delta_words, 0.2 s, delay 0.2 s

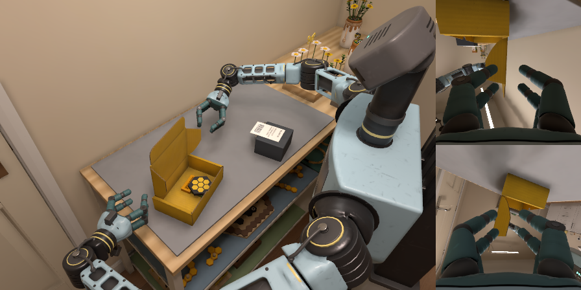R -39 701 849, -39 44 -81, 91 30 -28, 34, tips 19 -25 131, 19 25 131, -19 25 131, -19 -25 131. L -225 694 511, 32 17 93, -95 0 32, 33, tips 18 25 131, 19 -25 131, -19 -25 131, -19 25 131. Base. Camera 846, 0 69 73, 100 0 0

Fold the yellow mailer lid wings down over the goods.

R left 36 up 5 near 16 tipnear 20 cw 11 tipright 5t500500500i500500500m500499500r500500500 L right 0 tipaway 0 open 1t500500500i500500500m500500500r500500500 B500500500
